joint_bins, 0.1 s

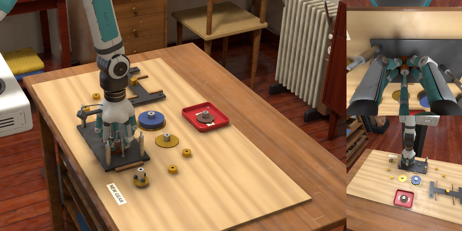R joints -6 38 131 -1 11 -29, 424 35 806, 0 0 -100, 81 58 0, 30, tips 0 -22 146, 21 -7 147, 13 19 147, -14 19 147, -22 -7 146. Torso joints 724. Base. Camera -70 -1248 1748, 39 75 -53, 89 -46 1

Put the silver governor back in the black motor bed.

128 125 129 128 130 128 47 128 128 128 128 128 128 128 128 128 128 128 128 128 128 128 128 128 128 128
